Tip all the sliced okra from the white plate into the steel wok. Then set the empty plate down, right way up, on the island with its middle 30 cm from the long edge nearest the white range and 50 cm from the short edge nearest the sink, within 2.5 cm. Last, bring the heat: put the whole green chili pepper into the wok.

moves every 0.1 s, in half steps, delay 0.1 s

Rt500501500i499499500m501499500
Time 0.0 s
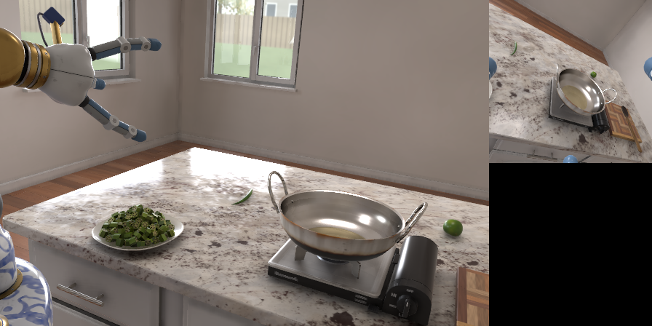C517 R458529424560523576579497439142t500418647i571541647m429541647e360510431

Rt500503500i495497501m505497501
Rt500521506i480488506m520488506
Rt500530507i480488505m520488505
Rt500530506i480488504m520488504
Rt500530502i483491501m517491501
Rt500523500i486493500m514493500
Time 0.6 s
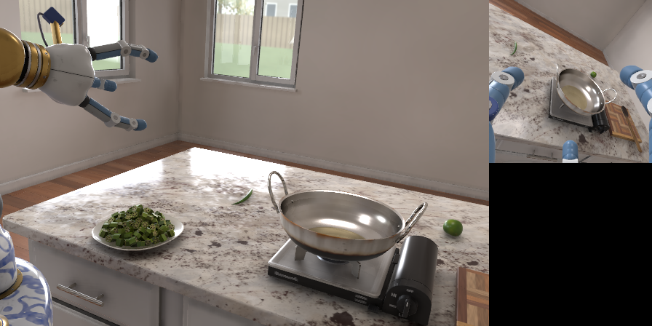C517 R458529424560523576579497439092t500450654i549528652m451528652e360510431

Rt500518498i489494499m511494499
Rt500512496i492495498m508495498
Rt500510495i494496497m506496497
Rt500510494i495497497m505497497
Ri495497497m505497497
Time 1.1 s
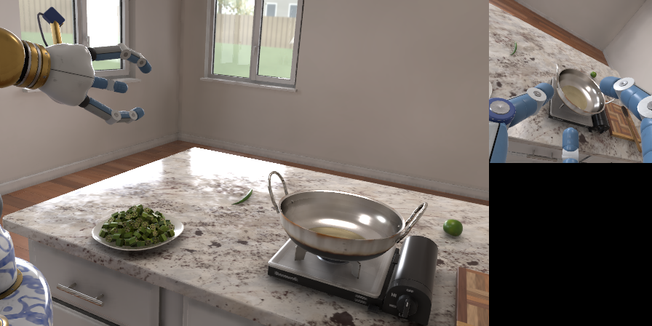C517 R458529424560523576579497439054t500474650i534520650m466520650e360510431

Ri495497497m505497497
Rt500501500
R501502504498498500500
R506512517495494503500
R513530540489484508500
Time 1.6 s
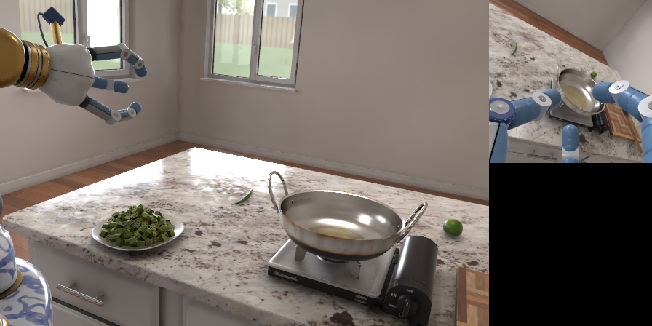C517 R458529424560524577579496439039t500481647i528516646m472516646e360510431

R516550568481472514500
R518570594470458521500
R510588614460448523500e555492501
R496604628454436524500e563494507
R475616636446424524500e572496520
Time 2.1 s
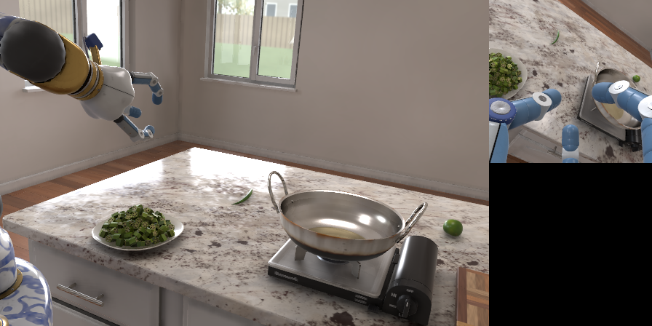C517 R460545443531547582594498465039t500481647i528516646m472516646e369509431

R457624636437414523500
R441622627434404518500
R427616611431396512500
R424608596428390507500
R423596583427382501500e544516601
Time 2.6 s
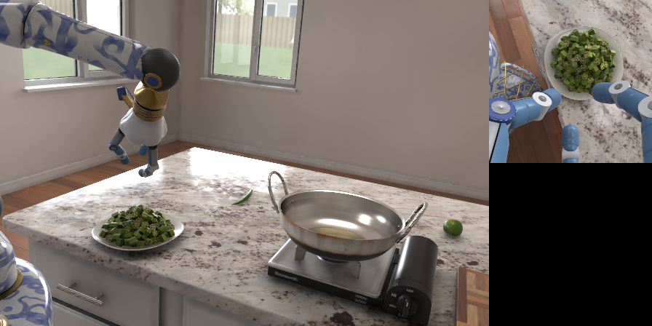C517 R444580477461586532586520548039t500481647i528516646m472516646e390509446

R432580576431378494500e523522612
R438566574434376489500e500526616
R447552577439378484500e481530612
R449542586445380481500e461534606
R446534595451386480500
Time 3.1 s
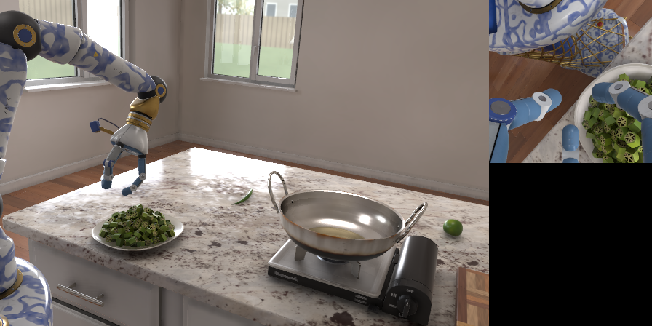C517 R429598495486580441510560579039t500481647i528516646m472516646e390516475

R439526601457392478500
R433522600465402479500
R428520595471412479500
R426518587478424482500
R429516572483436485500
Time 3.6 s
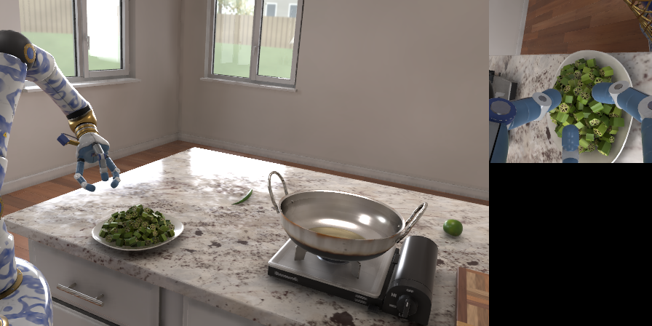C517 R416603518553555435468584544039t500481647i528516646m472516646e376524490

R442512553487450488500
R456508536492466491500
R476506521497482496500
R491502508500492498500
R500500500500498500500
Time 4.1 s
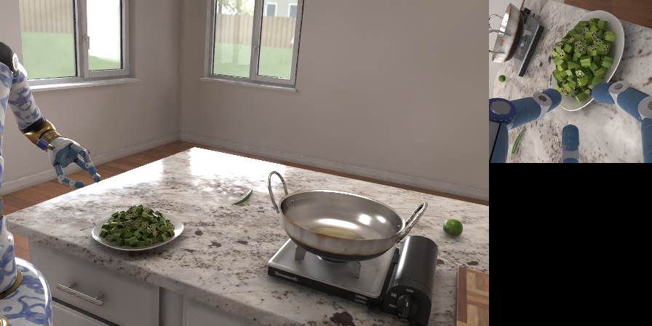C517 R403606532580542457463591520039t500481647i528516646m472516646e365529495

hold
hold
hold
R500502500
R505512497
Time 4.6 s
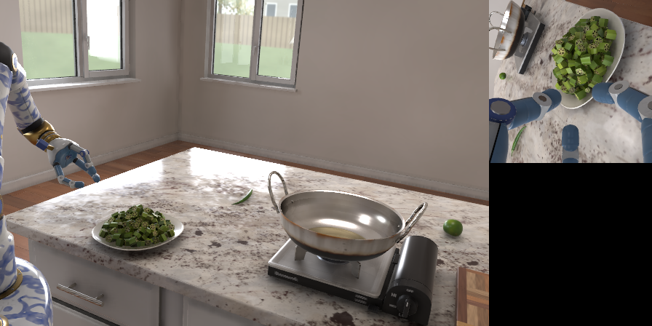C517 R403606532580542457463591520039t500481647i528516646m472516646e365529495

R513528493
R524550487
R528564486
R526558486
R518540490
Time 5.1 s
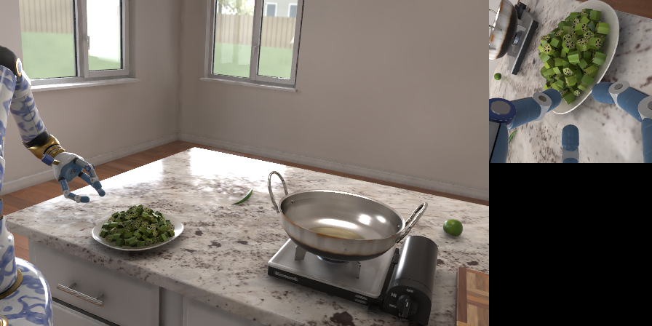C517 R408617529580542457463591520039t500481647i528516646m472516646e365532498

R509520494
hold
R500500500
R500500500
R500502500
R504508497
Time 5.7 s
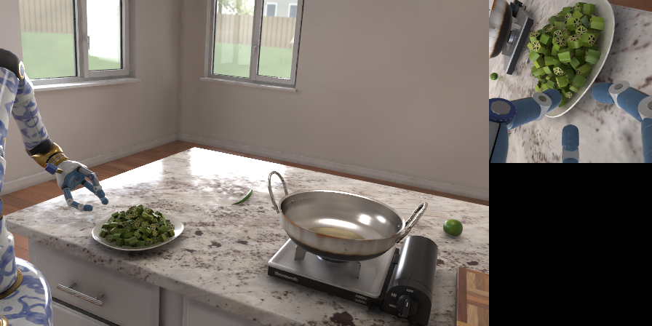C517 R410621528580542457463591520039t500481647i528516646m472516646e366534500

R509518494
R516532488
R521544485
R527544482
R531538481
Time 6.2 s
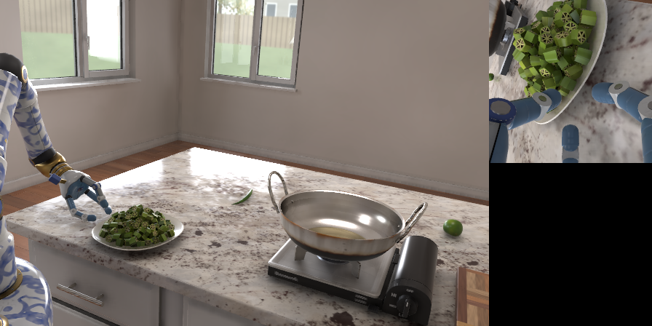C517 R413628526580542457463591520039t500481647i528516646m472516646e366536502

R531526481
R527514484
R526506486i500502501
R528506486i501506501m500505501
R528506486i501509502m500507502
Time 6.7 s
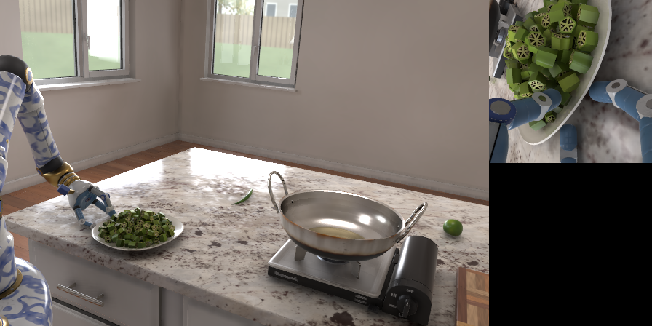C517 R421633521580543457462590520037t500481647i527512646m473513646e369537504

R526504486i501512502m499510502
R520506490i501515502m499513502
R517508492i501516501m499513501
hold
hold
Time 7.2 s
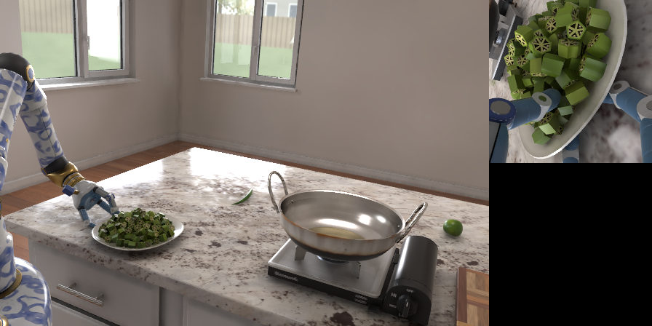C517 R424632520579543457462590520039t500481647i528516647m473516647e370536503

hold
hold
hold
hold
hold
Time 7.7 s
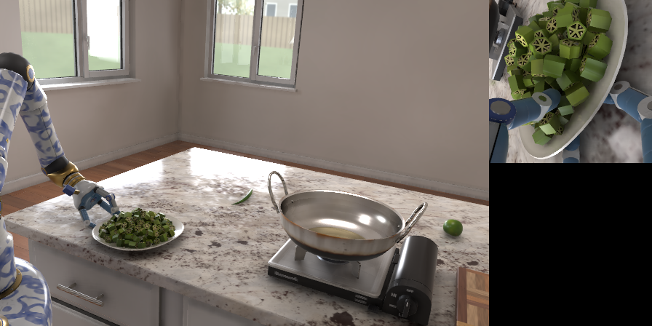C517 R424632520579543457462590520039t500481647i527516647m473517647e370536503

hold
hold
hold
R511512494
hold
hold
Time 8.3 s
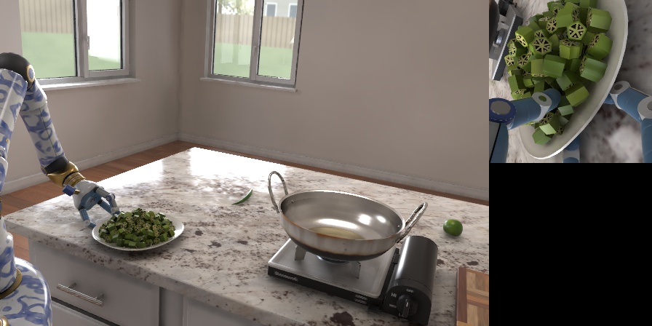C517 R424632520579543457462590520039t500481647i527516647m472517647e370536503

hold
hold
hold
hold
hold
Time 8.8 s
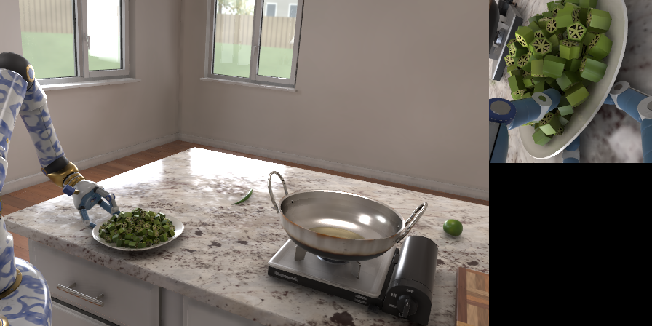C517 R424632520579543457462590520039t500481647i527516647m472517647e370536503

hold
hold
hold
hold
R511512496
hold
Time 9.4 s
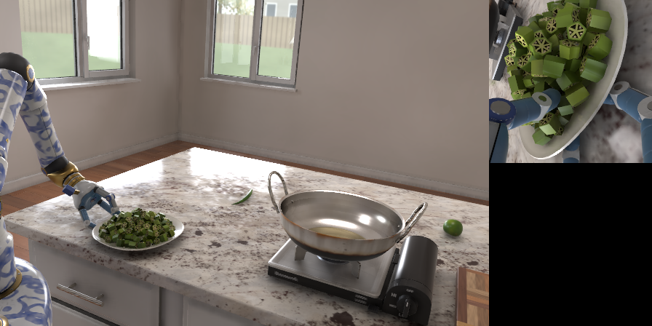C517 R424632520579543457462590520039t500481647i527517647m473517647e370536503

hold
hold
hold
hold
hold
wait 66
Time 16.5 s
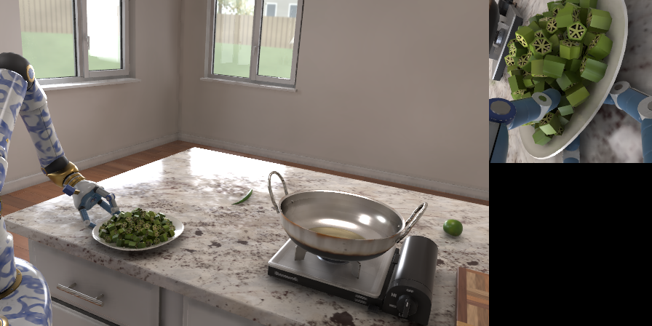C517 R424632520579543457462590520039t500481647i527517647m473517647e370536503

Rt500512499i490493500m510493500
Rt500525488i492495502m508495502
Rt500527484
Rt500527480i496499501m503499501
Rt500524479i498498501m501497501
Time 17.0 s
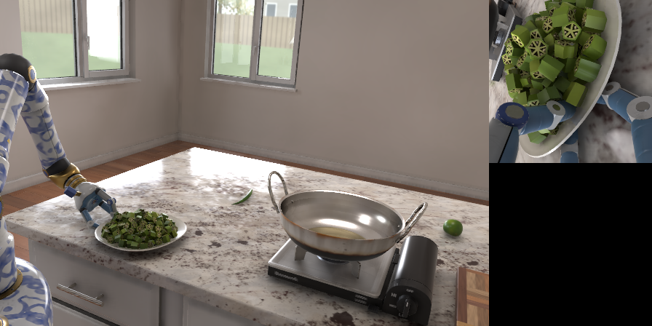C517 R425633519580543457462590520020t500498641i523512649m477512649e371536503

R504506499t500525476i499496501m501495501
Rt500525473i500495501m500494501
Rt500525474i501495501m499494501
hold
hold
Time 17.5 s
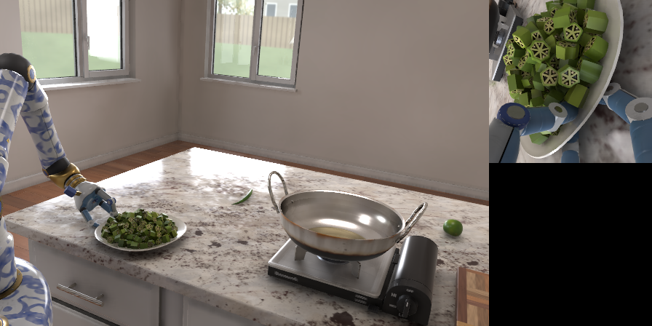C517 R425633519580543457462590520019t500500640i523513650m478513650e371536503

hold
R502506500
hold
hold
hold
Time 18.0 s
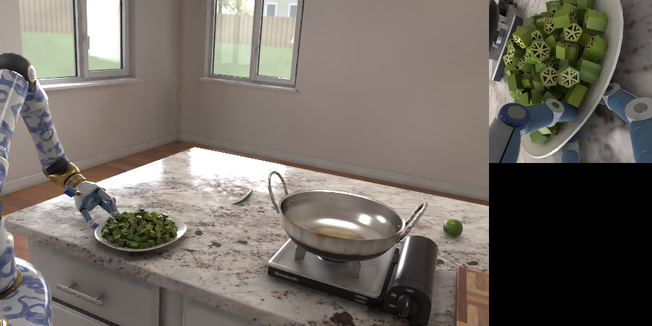C517 R425633519580543457462590520019t500500640i523513650m478513650e371536503

hold
hold
hold
hold
hold
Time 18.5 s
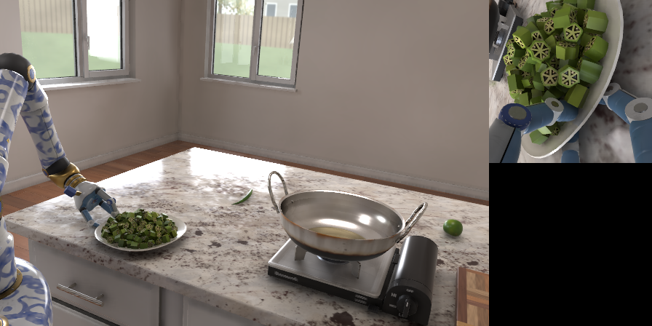C517 R425633519580543457462590520019t500500640i523513650m478513650e371536503

hold
R502508500
hold
hold
hold
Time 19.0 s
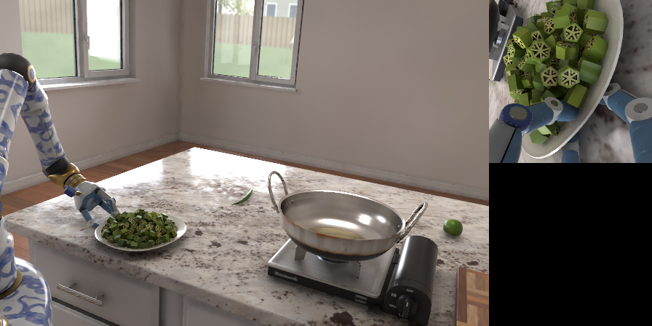C517 R425633519580543457462590520019t500500640i523513650m478513650e371536503

hold
hold
hold
hold
hold
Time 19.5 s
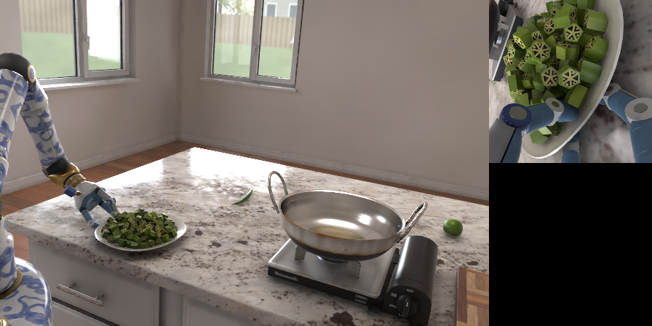C517 R425633519580543457462590520019t500500640i523513650m478513651e371536503

hold
hold
hold
hold
hold
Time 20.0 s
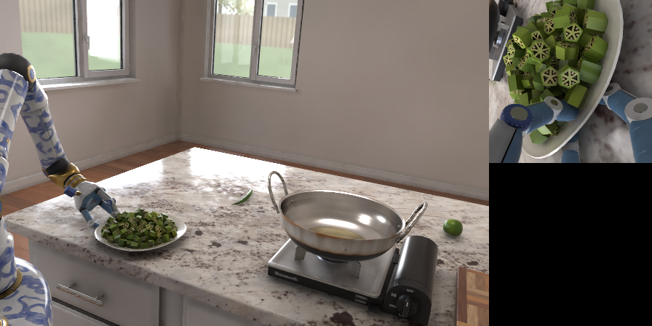C517 R425633519580543457462590520019t500500640i523513650m477513651e371536503

hold
hold
hold
hold
hold
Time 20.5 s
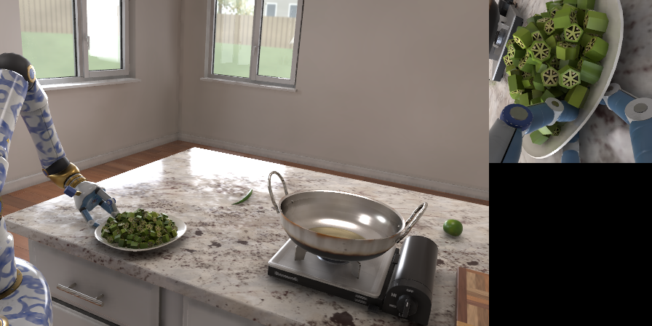C517 R425633519580543457462590520019t500500640i523513650m478513651e371536503

hold
hold
R502504500497500496500
R502502500496500493500
R502494500493500485500
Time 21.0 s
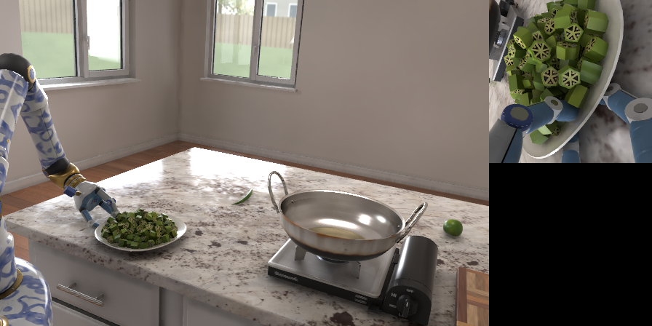C517 R425632519580541457464591520020t500501639i523514650m478514651e370537503

R502488500490500482500
R502480500487500476500
R502472500486500472500
R498464500486500470500t500518480i498487500m500484499
R498460498484500473500i497487500
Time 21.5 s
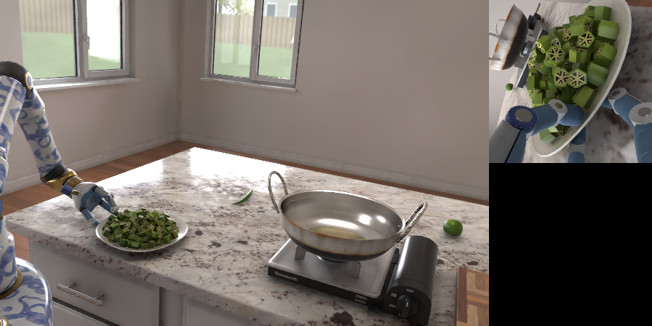C517 R425626519586521454481598510031t500504637i523524651m477524652e366542507

R500456498486500474500i496487500
R500448500487500476500i497484500m501482498
R500448500490500482500
R500456500493500487500m502482498
R500468498496500491500
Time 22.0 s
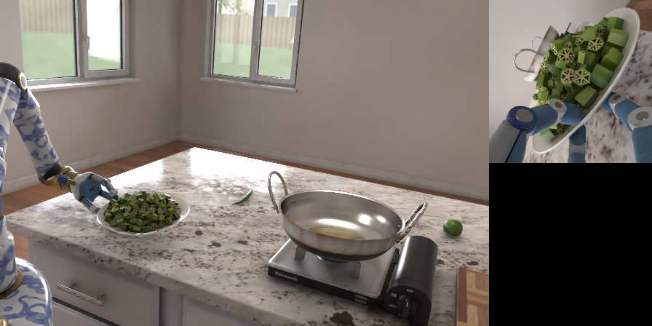C517 R425614519588506453495600502033t500505637i521528652m475524652e363541506

R500476498
hold
hold
R500498500
hold
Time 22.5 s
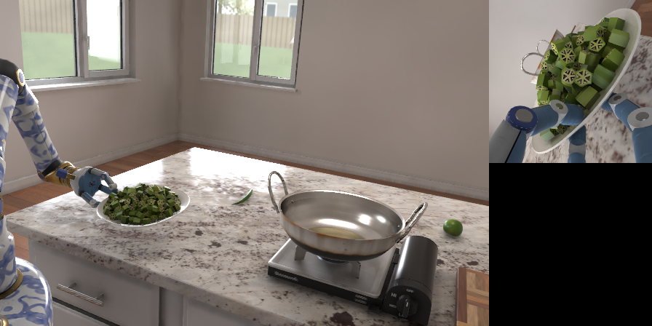C517 R425612519588504453496600502034t500505637i520529652m475524652e363540505

hold
hold
hold
hold
hold
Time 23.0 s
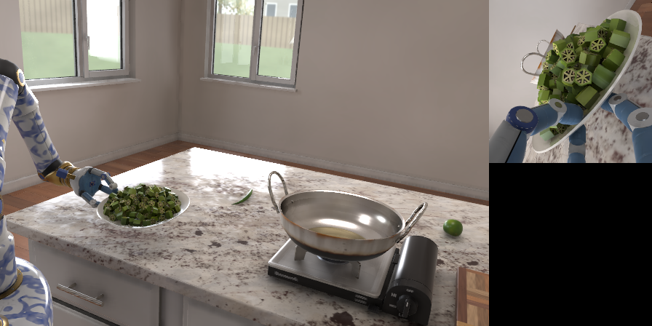C517 R425612519588504453496600502034t500505637i520529652m475524652e363540505

hold
hold
hold
hold
hold
